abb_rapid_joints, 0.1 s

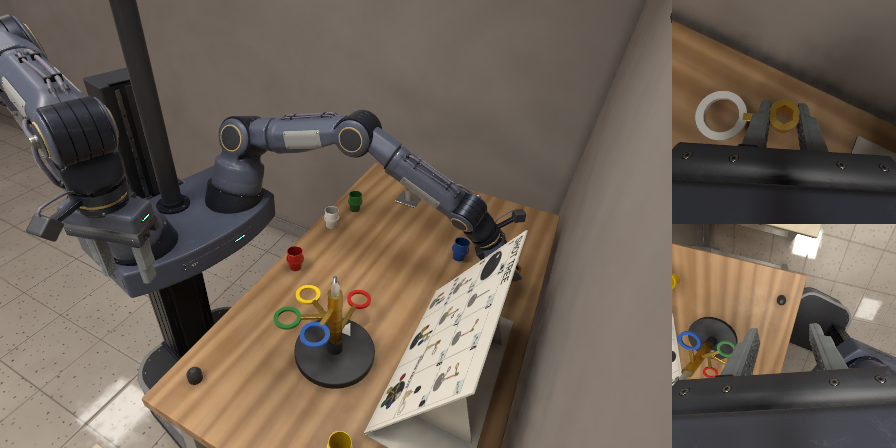R joints -45 12 -52 83 -11 87 55, 422 -299 359, 0 0 -100, -87 -50 0, 54. L joints 11 71 -15 38 -35 30 43, 778 446 65, 55 38 -74, 57 -82 -1, 27. Torso joints 580. Base. Camera 956 -454 816, -51 60 -61, 75 66 2
T_ROB_R: MoveAbsJ [-45.5,11.9,-52.4,83.3,-10.5,87.1,54.5], vmax, fine, tool0;
T_ROB_R: g_MoveTo 53.8;
T_ROB_L: MoveAbsJ [10.6,70.7,-15.3,38.0,-35.4,30.0,42.7], vmax, fine, tool0;
T_ROB_L: g_MoveTo 27.1;
Set_torso [580.1];
Set_base [0.0,0.0,0.0];

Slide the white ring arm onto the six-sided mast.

T_ROB_R: MoveAbsJ [-45.5,11.8,-52.4,83.4,-10.6,87.1,54.6], vmax, fine, tool0;
T_ROB_L: MoveAbsJ [10.6,68.8,-14.5,40.4,-35.5,28.9,41.0], vmax, fine, tool0;
T_ROB_L: g_MoveTo 19.3;
Set_base [0.1,0.2,0.0];
